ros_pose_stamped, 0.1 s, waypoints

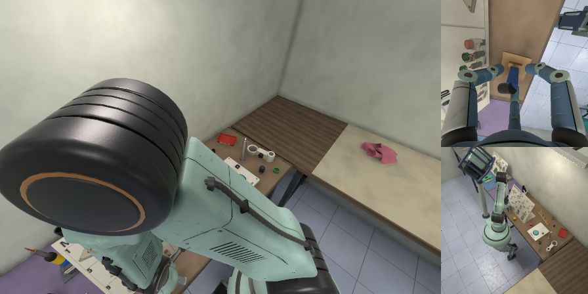R 203 222 846, 7 1 -100, -94 33 -7, 43, tips 0 -29 146, 26 15 146, -25 15 146. Base. Camera 29 153 1543, 50 -49 -72, -70 -71 0
pose: {position: {x: 0.2032, y: 0.2225, z: 0.8462}, orientation: {x: -0.577, y: 0.816, z: -0.017, w: 0.034}}
gripper: {position: 0.0433}
thumb: {thumb_x: 0.0000, thumb_y: -0.0295, thumb_z: 0.1463}
index: {index_x: 0.0260, index_y: 0.0146, index_z: 0.1461}
middle: {middle_x: -0.0255, middle_y: 0.0151, middle_z: 0.1464}
base: {forward: 0.0000, left: 0.0000, turn_left: 0.000}

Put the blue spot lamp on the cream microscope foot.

pose: {position: {x: 0.2030, y: 0.2226, z: 0.8468}, orientation: {x: -0.581, y: 0.813, z: -0.016, w: 0.034}}
gripper: {position: 0.0360}
thumb: {thumb_x: 0.0000, thumb_y: -0.0255, thumb_z: 0.1463}
index: {index_x: 0.0229, index_y: 0.0126, index_z: 0.1461}
middle: {middle_x: -0.0215, middle_y: 0.0121, middle_z: 0.1464}
base: {forward: 0.0000, left: -0.0002, turn_left: 0.001}
